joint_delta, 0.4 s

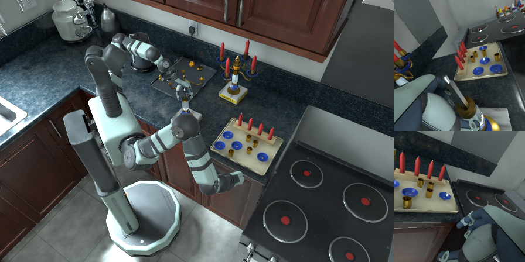R joints 147 18 -61 119 -63 -6 -19, 406 -398 137, 7 41 -91, 99 -17 0, 32, tips 13 9 104, 12 70 105, 5 37 62, -9 34 55. L joints 121 59 77 129 49 -6 -29, 421 99 183, -17 -37 -91, -90 43 0, 31, tips 12 -9 105, 12 -70 106, 5 -37 62, -8 -34 55. Torso joints 767. Base. Camera 15 -857 1212, 27 56 -78, 89 -46 -1

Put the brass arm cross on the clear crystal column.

R500500500500500500499499i500500500m500500500r500500500 L513509528478529458492500t500500500i500500500m500500500r500500500 B500500500
